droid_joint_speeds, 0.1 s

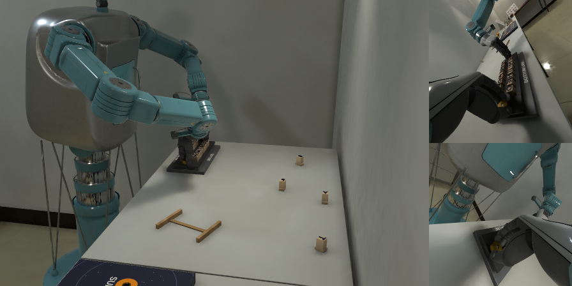R joints 75 43 -92 95 119 -61 -85, 386 -112 44, -8 14 -99, -51 84 16, 20, tips 14 30 124, 23 65 125, 7 65 125. L joints 60 59 -86 126 47 -32 12, 381 114 43, 8 -14 -99, -44 88 -16, 17, tips 19 -31 124, 23 -62 124, 5 -64 125. Torso joints 267. Base. Camera 762 -1433 564, -20 93 -32, 98 21 0

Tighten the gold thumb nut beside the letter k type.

[-0.05, 0.38, -0.10, 0.59, -0.51, 0.92, 1.13, 0.95, 0.000, 0.000, 0.000, 0.000, 0.000, 0.000, 0.000, 0.000, 0.000, 0.73, -0.18, -0.60, -0.46, 2.30, 0.04, -2.52, 0.97, -0.002, 0.010, 0.000, 0.000, 0.000, 0.000, 0.010, -0.011, 0.010, 0.000, 0.000, 0.000, 0.00]
